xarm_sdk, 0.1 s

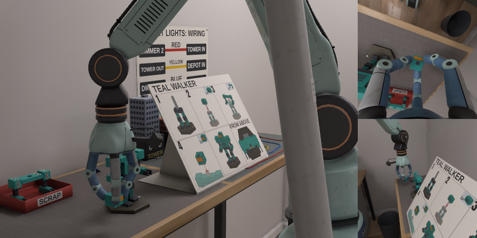R 293 212 75, 0 0 -100, 17 99 0, 27, tips 0 -20 146, 19 11 146, -19 11 146. Base. Camera -304 788 370, 59 -79 -17, -80 -60 -1
arm.set_servo_cartesian([292.5, 212.3, 74.6, -179.9, 0.2, 170.1])
arm.set_gripper_position(160)
arm.move_thumb(0.0, -20.0, 146.0)
arm.move_index(19.3, 11.2, 145.8)
arm.move_middle(-18.9, 11.0, 145.7)
base.move(0.0, 0.0, 0.0)

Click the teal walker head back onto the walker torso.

arm.set_servo_cartesian([292.5, 211.7, 127.4, -179.5, -0.2, 170.0])
arm.set_gripper_position(72)
arm.move_thumb(0.0, -15.4, 143.5)
arm.move_index(12.4, 7.6, 142.8)
arm.move_middle(-12.4, 6.9, 142.7)
